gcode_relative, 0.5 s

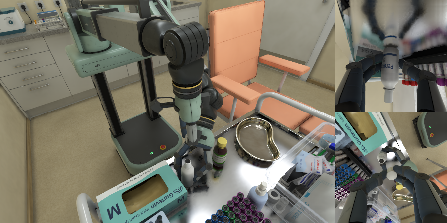R 741 -133 965, -1 7 -100, -88 48 4, 11, tips 0 -16 144, 12 12 146, -12 12 146. L 761 -149 828, 39 -68 -62, 87 50 1, 28, tips 0 22 145, 12 -23 146, -12 -24 146. Camera 988 -336 1312, -67 39 -63, 54 84 -6

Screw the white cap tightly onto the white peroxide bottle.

T1 G91 G1 X-26.8 Y-4.8 Z-6.6 A0.0 B0.0 C0.0 S0.0
T2 G91 G1 X-43.8 Y12.9 Z23.0 A0.0 B0.0 C0.0 S13.9
